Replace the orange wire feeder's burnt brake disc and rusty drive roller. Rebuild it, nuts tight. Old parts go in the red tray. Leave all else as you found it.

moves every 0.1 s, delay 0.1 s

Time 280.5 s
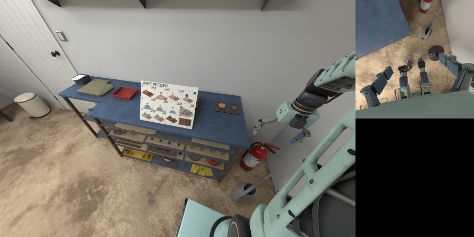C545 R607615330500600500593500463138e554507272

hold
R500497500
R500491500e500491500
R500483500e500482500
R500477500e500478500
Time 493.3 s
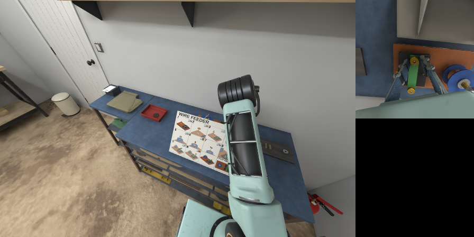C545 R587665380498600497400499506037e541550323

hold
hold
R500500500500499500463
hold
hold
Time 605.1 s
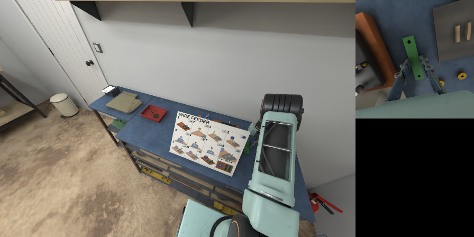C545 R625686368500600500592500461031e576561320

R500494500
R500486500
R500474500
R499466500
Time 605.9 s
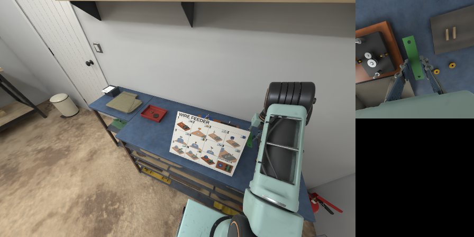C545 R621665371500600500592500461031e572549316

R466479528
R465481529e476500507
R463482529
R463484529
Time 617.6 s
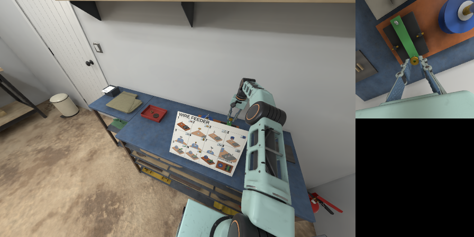C545 R599659408500600500417500556026e575575325

R501505500
R501505500
R500504500
R500504500
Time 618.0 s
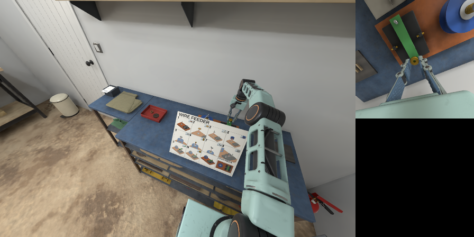C545 R599661408500600500417500556026e575576325

R500503500
R500503500
hold
hold
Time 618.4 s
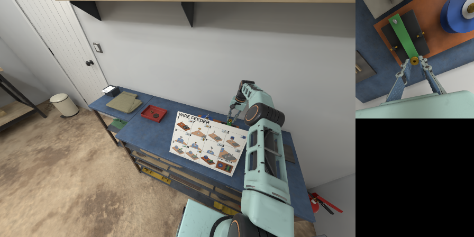C545 R599663408500600500417500556026e575576325

hold
R500501500
R500503500
R500504500
R500503500
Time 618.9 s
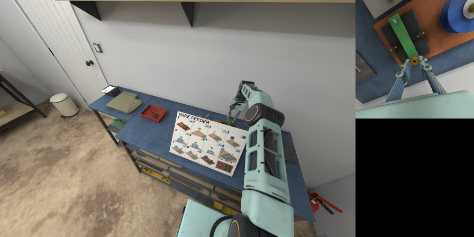C545 R599664408500600500417500556026e575577325

hold
R500501500500501499500
R500501500500509500500
R500501500500520500500
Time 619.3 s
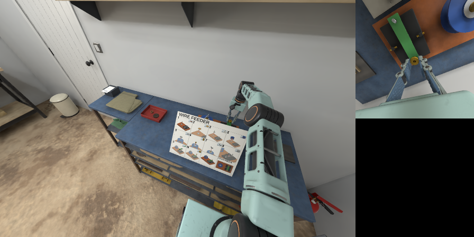C545 R599664408500600500417500556026e575577325

R500501500500534500500
R500501500500547500500
R499501500500554500500
R499501501500554500500
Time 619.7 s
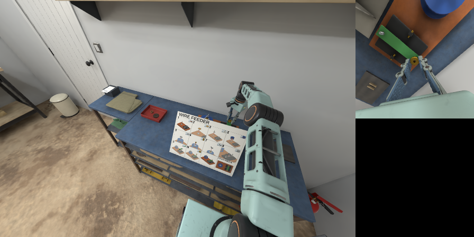C545 R599664408500600500455500589026e574576326

R499501501500556500500
R499501502500555500500
R499501502501555500500
R499501502501554500500
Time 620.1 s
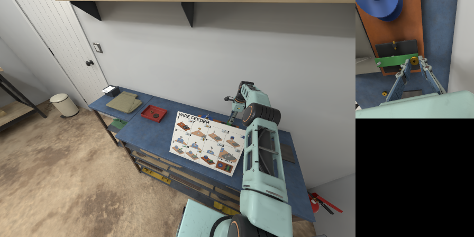C545 R599664408500600499536501593026e572577326

R499501503501555501500
R499501503501554500500
R499501504501554500500
R500501504501555500500
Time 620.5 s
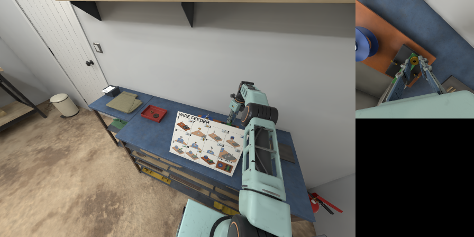C545 R599664407500600499593500537026e571576327

R500501504501555500500
R500501504501554500500
R501501504501554500500
R501501504501555499500
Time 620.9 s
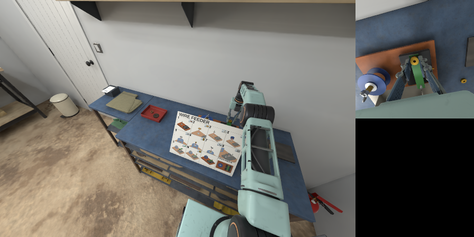C545 R599664407500600499590500455026e569577328

R501501504501555499500
R502501503501556499500
R502501503501555499500
R502501502501555499500
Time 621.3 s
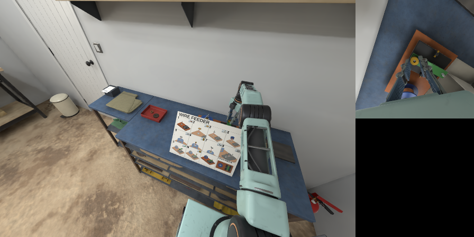C545 R599664408500600499517499401026e567577328

R502501502501555499500
R502501502501555499500
R502501501501555499500
R502501501500554500500
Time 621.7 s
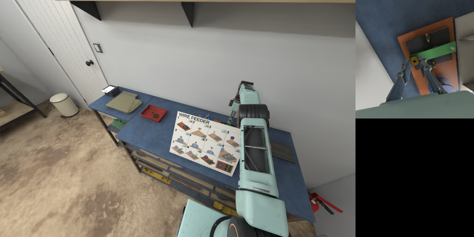C545 R599664408500600500446499416026e566577328

R501501500500554500500
R501501500500553499500
R500501500500541499500
R500501500500526500500
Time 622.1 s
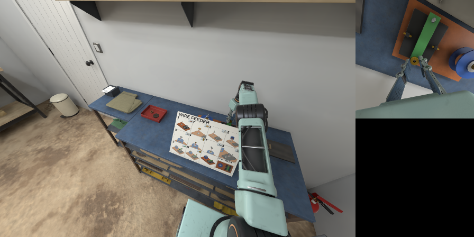C545 R599664408500600500402500482026e565578329

R500501500500513500500
hold
R500501500500501500500
hold
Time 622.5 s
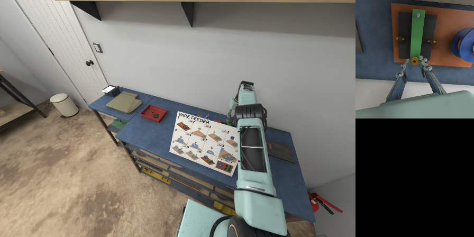C545 R599664408500600500400500506026e565578329

hold
R499501500500500500511
hold
R500501500
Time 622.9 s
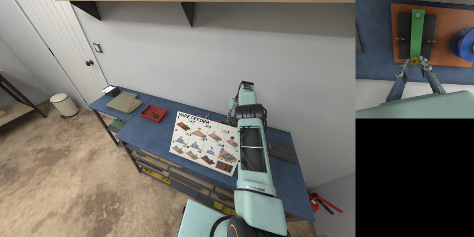C545 R599664408500600500400500507027e565578329

hold
R500500500500498499500
R500500500500491499500
R500499500500480500500
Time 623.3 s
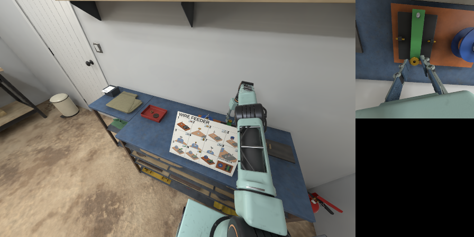C545 R599665408501600500400501504037e564578329

R500500500500465500500
R500500500500453500500e500501501
R500500500500447500500
R500500500500446500500
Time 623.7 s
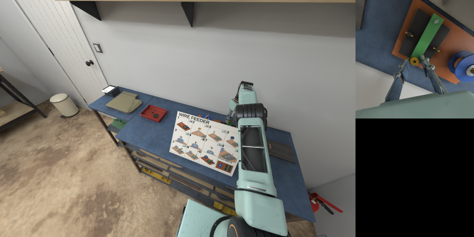C545 R599665408500600500410500457037e564577329

R501499500500445500500
R501499500500445500500
R500500500500445500500
R500500500500446499500
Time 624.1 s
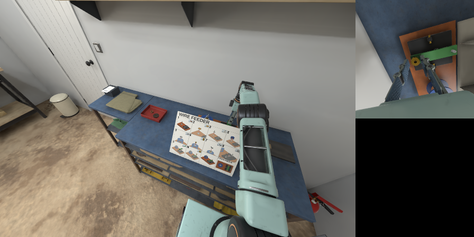C545 R599664408500600500471500404037e566577328

R500500500500446499500
R500500500499445500500
R500500500499444500500
R500500500500446500500
